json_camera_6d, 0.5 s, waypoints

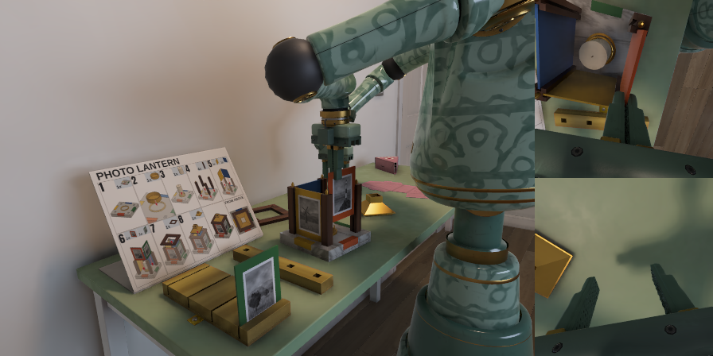R 240 6 1274, 4 97 22, -80 -10 59, 62. L 163 -8 864, 5 97 24, 65 15 -75, 2. Base. Camera 394, -5 -97 -23
{"right": {"position": [0.240, 0.006, 1.274], "rotation": [-0.593, 0.202, -0.780, -0.805, -0.101, 0.585], "gripper": 0.062}, "left": {"position": [0.163, -0.008, 0.864], "rotation": [0.760, -0.191, 0.621, 0.648, 0.147, -0.747], "gripper": 0.002}, "base": [0.000, 0.000, 0.000]}

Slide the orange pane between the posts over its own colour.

{"right": {"position": [0.240, 0.006, 1.274], "rotation": [-0.593, 0.202, -0.780, -0.804, -0.101, 0.585], "gripper": 0.062}, "left": {"position": [0.166, 0.038, 0.875], "rotation": [0.760, -0.193, 0.621, 0.648, 0.150, -0.746], "gripper": 0.000}, "base": [0.000, 0.000, 0.000]}
